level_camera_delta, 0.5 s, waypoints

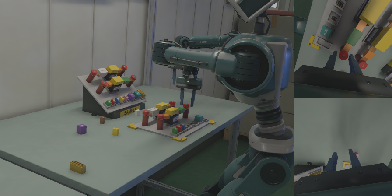R 187 353 1815, 0 100 0, 97 0 -26, 36. L 210 403 1592, -1 100 -1, -96 -1 28, 37. Base. Camera 480, 2 24 97, 100 -7 0

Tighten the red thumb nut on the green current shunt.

R500500500 L499501500500419500500 B500500500
